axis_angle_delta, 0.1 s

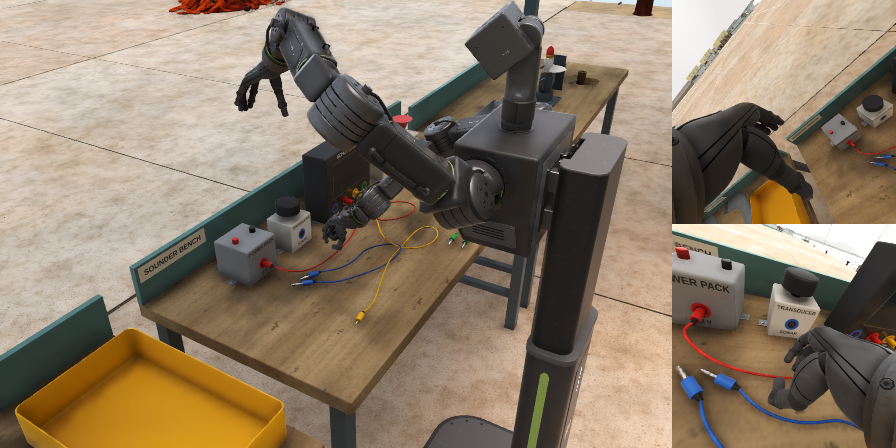R 536 -10 61, 17 37 -91, 91 -42 0, 14, tips 14 21 91, 14 58 92, 5 37 62, -9 34 56, -18 33 50. L 528 212 535, 0 0 -100, -100 0 0, 81, tips 13 10 103, 18 -89 104, 3 -90 105, -11 -90 102, -24 -88 86. Base. Camera -293 1161 973, 49 -71 -50, -83 -55 -3

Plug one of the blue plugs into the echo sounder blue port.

right position: -0.8 4.6 -1.7; rotation: 0.87 -0.48 -0.07 0.2; gripper: 1.4; thumb: -0.1 0.0 0.0; index: 0.0 0.0 0.0; middle: 0.0 0.0 0.0; little: 0.0 0.0 0.0
left position: 0.0 0.1 0.0
base: 0.0 0.0 0.0
